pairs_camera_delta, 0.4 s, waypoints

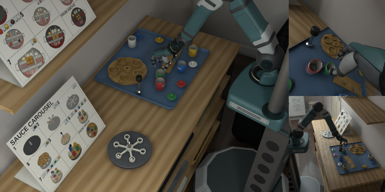R 79 -148 2024, 0 69 72, -88 -35 33, 25, tips 15 19 124, 15 74 125, 6 44 74. Base. Camera 1473, 0 -69 -73

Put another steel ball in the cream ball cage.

position x=+25 y=-46 z=+85 rotation rx=+0.1 ry=+6.8 rz=+7.2 thumb thumb_x=+0 thumb_y=+0 thumb_z=+0 index index_x=+0 index_y=+1 index_z=+0 middle middle_x=+0 middle_y=-1 middle_z=+1 | base forward=+0 left=+0 turn_left=+0.0
